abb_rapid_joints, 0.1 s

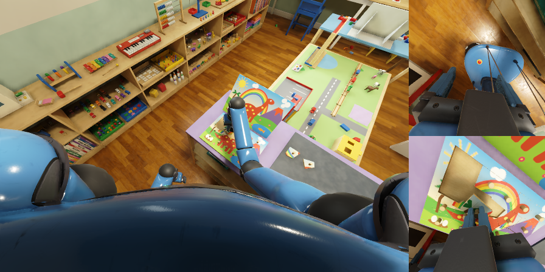R joints -14 21 86 0 -107 7, 541 -104 844, -1 -1 -100, 13 -99 1, 12. L joints -11 -34 119 0 -84 11, 216 190 727, 0 0 -100, 0 -100 0, 94. Torso joints 674. Base. Camera 93 7 1580, 46 5 -89, 11 -99 0
T_ROB_R: MoveAbsJ [-13.9,20.6,86.1,-0.4,-107.4,6.5], vmax, fine, tool0;
T_ROB_R: g_MoveTo 12.2;
T_ROB_L: MoveAbsJ [-10.8,-34.4,118.8,0.0,-84.4,10.8], vmax, fine, tool0;
T_ROB_L: g_MoveTo 94.0;
Set_torso [674.2];
Set_base [0.0,0.0,0.0];

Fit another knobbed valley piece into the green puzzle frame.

T_ROB_R: MoveAbsJ [-16.7,26.6,76.9,0.0,-103.6,2.0], vmax, fine, tool0;
T_ROB_R: g_MoveTo 0.4;
T_ROB_L: MoveAbsJ [-10.9,-34.5,118.8,0.0,-84.3,10.9], vmax, fine, tool0;
